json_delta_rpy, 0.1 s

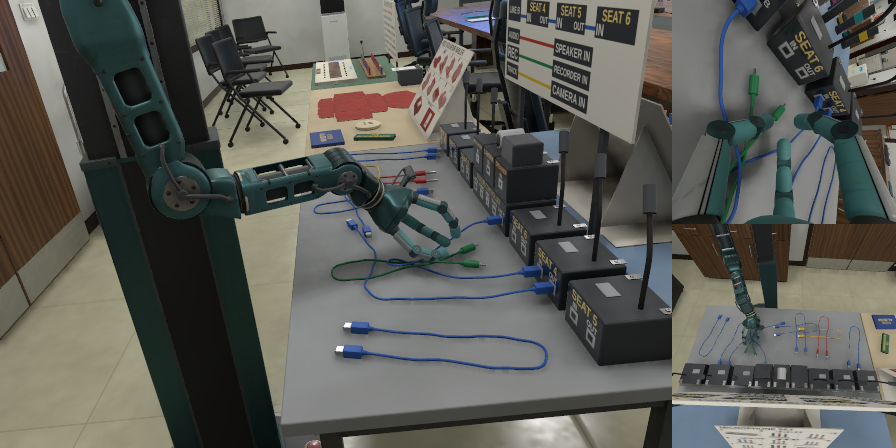R 75 481 53, 42 71 -57, 89 -19 42, 29, tips 0 -23 153, 20 11 152, -20 12 152. Base. Camera 854 112 508, -88 19 -43, 26 96 -10

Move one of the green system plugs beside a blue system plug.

{"arm": {"position": {"x": 4.0, "y": 6.2, "z": -1.4}, "rotation": {"roll": -1.6, "pitch": 0.8, "yaw": 0.0}}}
